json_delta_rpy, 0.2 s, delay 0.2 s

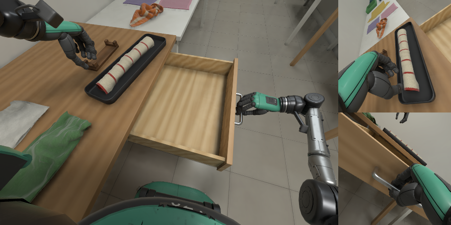R 507 -203 760, 4 55 -84, 6 83 55, 0, tips 16 43 122, 22 52 126, 6 49 123, -12 52 121, -28 58 110. L 437 333 1009, 8 -1 -100, -100 0 -8, 26, tips 15 -26 124, 21 -68 125, 4 -67 125, -13 -68 122, -28 -70 109. Base. Head 11 49. Camera 139 17 1261, 53 13 -84, 20 -98 -3

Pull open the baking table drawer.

{"right": {"position": {"x": -0.6, "y": -5.0, "z": 0.0}}}
